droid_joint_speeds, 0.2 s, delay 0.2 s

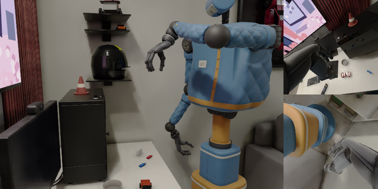R joints -16 13 -3 51 30 -67 10, -12 -275 746, -84 41 -35, 31 -15 -94, 35, tips 17 21 124, 26 72 125, 6 72 124, -15 73 121. L joints 87 6 -78 108 53 -104 88, 422 -60 1339, -1 0 -100, -100 8 1, 43, tips 17 -17 124, 26 -77 125, 6 -77 125, -15 -77 121. Torso joints 636. Camera 1023 883 1386, -48 -86 -16, -87 48 0

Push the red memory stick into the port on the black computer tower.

[0.09, -0.01, -0.02, -0.19, 0.01, 0.10, -0.05, 0.63, 0.000, 0.000, 0.000, 0.000, 0.000, 0.000, 0.000, 0.000, 0.000, 0.000, 0.000, 0.000, -0.16, -0.04, 0.09, 0.00, -0.16, -0.10, -0.08, 0.55, 0.000, 0.000, 0.000, 0.000, 0.000, 0.000, 0.000, 0.000, 0.000, 0.000, 0.000, 0.000, -0.090]
